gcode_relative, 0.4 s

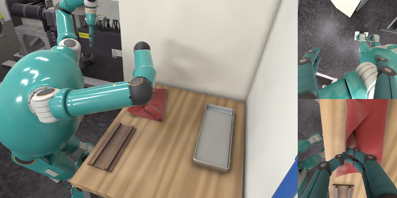R 440 2 939, 0 0 -100, 93 -36 0, 0, tips 0 -6 146, 12 5 148, -12 3 148. L 197 328 1099, -11 -1 -99, 0 -100 1, 126, tips 0 75 145, 12 -74 147, -12 -74 147. Base. Camera 340 -891 1583, 12 79 -60, 99 -14 1

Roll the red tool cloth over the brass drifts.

T1 G91 G1 X41.4 Y-13.9 Z8.3 A0.0 B0.2 C3.2 S0.0
